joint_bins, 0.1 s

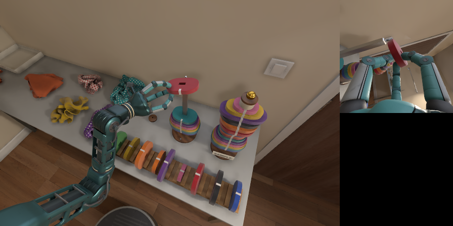R joints 10 26 119 -7 -77 54, 631 -205 1243, 67 -74 10, -58 -43 70, 15, tips 0 -13 150, 18 11 152, -11 7 150. Torso joints 732. Base. Camera 246 -358 1692, 53 22 -82, 30 -95 -6

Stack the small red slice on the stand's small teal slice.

123 136 113 119 138 146 1 128 128 128 128 128 128 128 128 128 128 128 128 128
